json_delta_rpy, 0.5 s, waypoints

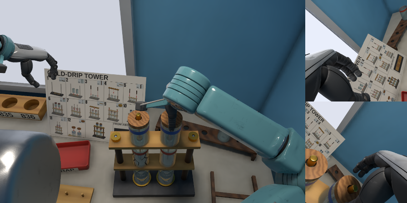R 438 -225 393, 0 0 -100, 100 4 0, 71, tips 15 4 124, 24 90 125, 6 90 125. L 520 172 402, 0 0 -100, -83 55 0, 37, tips 15 -21 124, 23 -72 125, 6 -73 125. Base. Camera 15 -220 894, 68 8 -73, 12 -99 1

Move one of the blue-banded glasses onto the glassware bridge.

{"right": {"position": {"x": -0.2, "y": 0.0, "z": -39.3}, "rotation": {"roll": 0.1, "pitch": -0.1, "yaw": -0.2}, "grip": 0.56, "thumb": {"thumb_x": -0.4, "thumb_y": 1.2, "thumb_z": 0.0}, "index": {"index_x": 0.0, "index_y": -17.5, "index_z": 0.0}, "middle": {"middle_x": 0.0, "middle_y": -17.7, "middle_z": 0.1}}, "left": {"position": {"x": -0.1, "y": 0.0, "z": 0.0}, "thumb": {"thumb_x": 0.1, "thumb_y": 0.4, "thumb_z": 0.1}, "index": {"index_x": 0.1, "index_y": 0.0, "index_z": -0.1}, "middle": {"middle_x": 0.0, "middle_y": 0.4, "middle_z": 0.7}}, "base": {"forward": -0.3, "left": -0.1, "turn_left": 0.0}}
